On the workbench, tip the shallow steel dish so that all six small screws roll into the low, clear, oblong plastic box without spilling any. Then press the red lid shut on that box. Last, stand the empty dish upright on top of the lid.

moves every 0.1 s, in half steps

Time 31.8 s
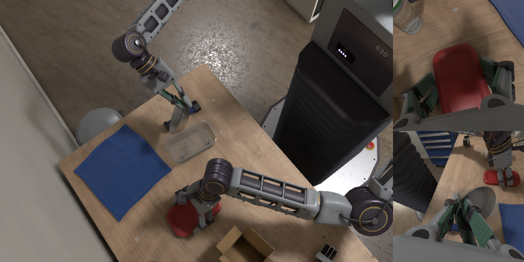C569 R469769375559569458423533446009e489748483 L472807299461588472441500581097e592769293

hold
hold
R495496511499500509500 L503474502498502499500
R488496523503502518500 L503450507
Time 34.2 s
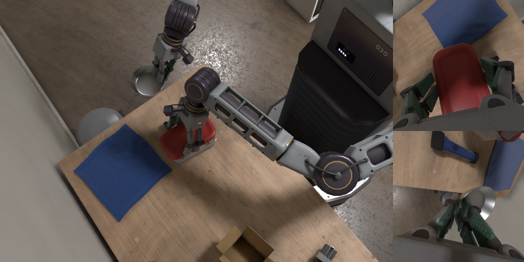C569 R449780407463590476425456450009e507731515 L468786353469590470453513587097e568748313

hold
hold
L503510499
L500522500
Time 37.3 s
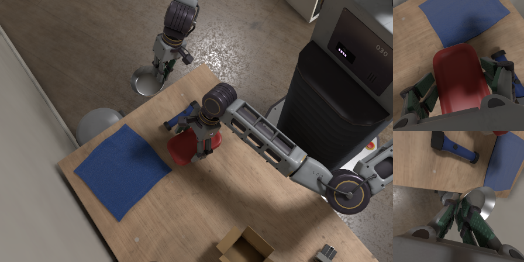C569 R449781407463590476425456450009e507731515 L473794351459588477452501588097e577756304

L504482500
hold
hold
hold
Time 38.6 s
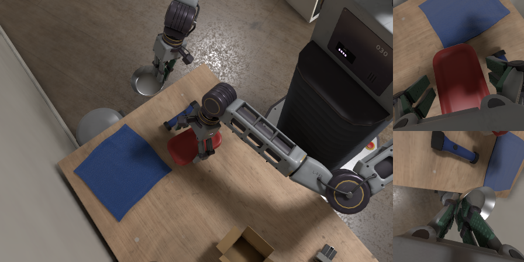C569 R449781407463590476425456450009e507731515 L473794351459588477452501588112e577756304

R530496464500494500500 L514456497
R550496439499492502500 L525430483
R565496420499490502500 L533418466
R571498410500488500500 L539422442
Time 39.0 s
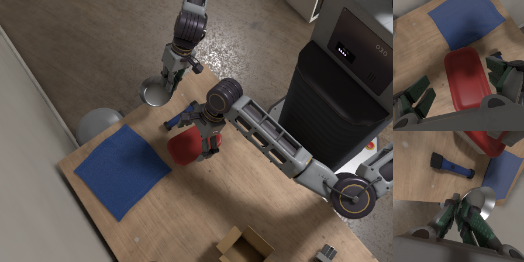C569 R458781396464590473428456446009e501736509 L477782348458588477452501588112e578752299

R572498408500486500500 L542436422500500500500
R572500408500486500500 L542456408
R573502411498488499500e461534419 L543470402
R572506413497488501500 L541482398
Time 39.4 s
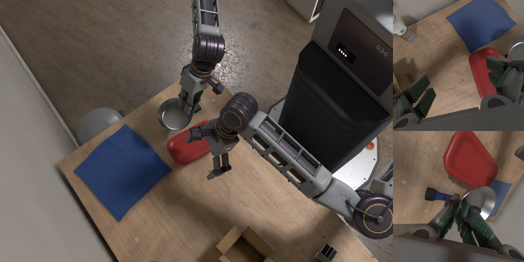C569 R472782377468590471433456440009e493745493 L486772330458588477452501588112e589749287

R567508417499488502500 L538490403
R553508434500492500500 L528496426
R538506455498496499500 L520500449
R518502478 L512500477
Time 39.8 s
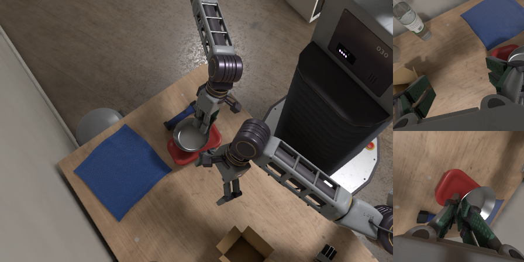C569 R483784362469590468437456436009e488750479 L491772314458588477452500588112e599749279

hold
R503496502
L502498501
hold
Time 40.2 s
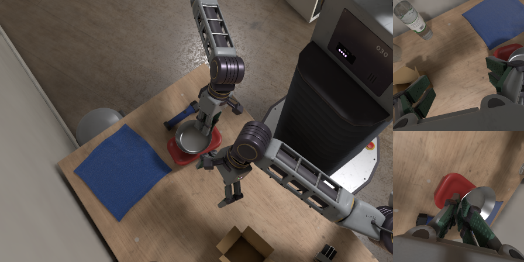C569 R484784362470590468437456436009e488751478 L492772313459588477452501588112e600749278

hold
R501506498503500502500 L503496499
R500516500506500502500
R503518499
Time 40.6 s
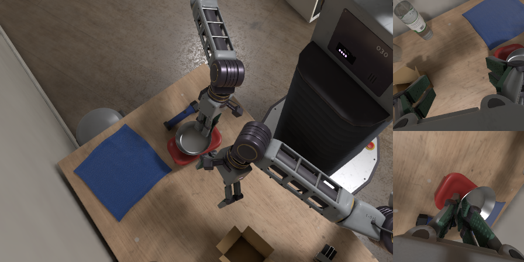C569 R484787361469590470437457435009e488751477 L492772313459588477452501588112e600749278

R503516499502500501500
R503510499
R503504502
R503500502
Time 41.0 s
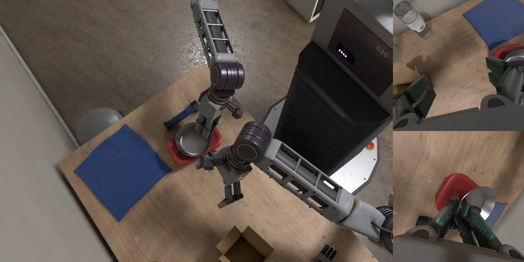C569 R484789361469590471437457435009e488752477 L492772313459588477452501588112e599749278

hold
hold
R501496498500500500513
R499496497
hold
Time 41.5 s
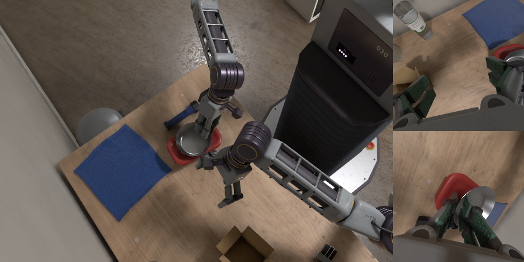C569 R483789361469590471437457435021e488752477 L492772313459588477452501588112e600749278

R503494499
R508478505
R515458514
R517430525
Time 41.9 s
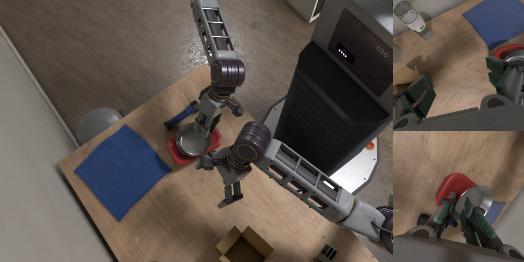C569 R485785362469590470437457435022e488751477 L492772313459588477452501588112e600749278

R515410533502500501516
R503402540
R489406540500500500528
R480426535500500500500 L503498499
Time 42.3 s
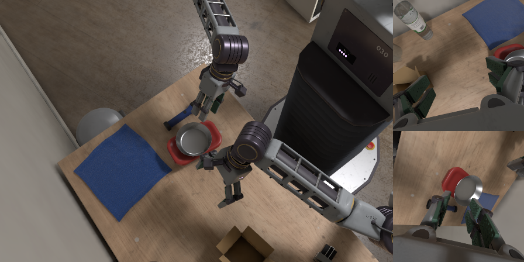C569 R485766370469590470438457435051e488743482 L492772313459588477452501588112e600749278

R482452524
R490476512
hold
hold
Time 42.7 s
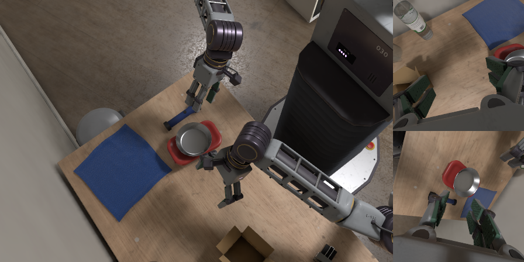C569 R482761374469590471438457435051e488741485 L492772313459588477452501588112e600749278

hold
hold
hold
hold
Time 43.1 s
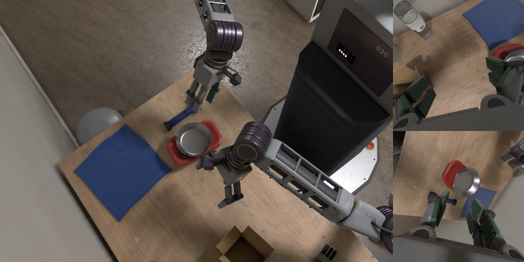C569 R482761373469590471438457435051e488741485 L492772313459588477452501588112e600749278

hold
hold
hold
hold
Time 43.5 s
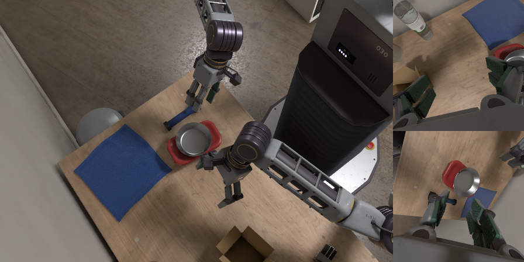C569 R482761373469590471438457435051e488741485 L492772313459588477452501588112e600749278

done
